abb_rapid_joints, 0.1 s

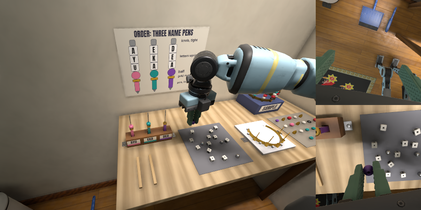R joints 138 50 -100 104 101 -91 49, 512 -260 139, -1 -1 -100, 7 -100 1, 16. L joints -1 125 42 98 119 -89 30, 489 381 245, 0 0 -100, 0 -100 0, 110. Torso joints 330. Base. Head -18 36. Camera 222 -27 466, 77 -25 -59, -31 -95 0
T_ROB_R: MoveAbsJ [138.0,49.7,-99.5,103.9,100.7,-90.8,49.3], vmax, fine, tool0;
T_ROB_R: g_MoveTo 16.4;
T_ROB_L: MoveAbsJ [-1.0,125.1,42.2,98.4,118.9,-89.0,30.1], vmax, fine, tool0;
T_ROB_L: g_MoveTo 110.0;
Set_torso [330.0];
Set_base [0.0,0.0,0.0];
Set_head [-18.0,36.1];

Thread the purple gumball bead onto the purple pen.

T_ROB_R: MoveAbsJ [139.1,42.3,-97.6,96.3,102.7,-93.1,52.6], vmax, fine, tool0;
T_ROB_R: g_MoveTo 0.0;
